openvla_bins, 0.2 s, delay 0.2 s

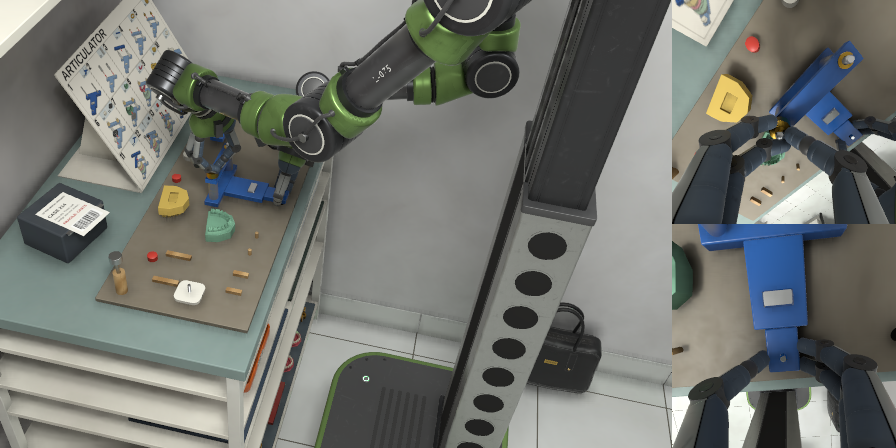R -117 -66 1611, -28 68 68, 20 -65 73, 28, tips 0 -23 145, 12 22 145, -12 22 145. L -247 -118 1535, -8 72 69, 90 -24 36, 0, tips 0 9 142, 12 -16 145, -12 1 140. Base. Camera 1947, 8 -73 -68

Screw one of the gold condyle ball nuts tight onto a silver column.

128 128 128 128 128 128 26 128 128 128 128 128 128 128 128 128 128 128 128 127 140 141 0 128 128 128 128 128 128 128 128 128 128 128 128
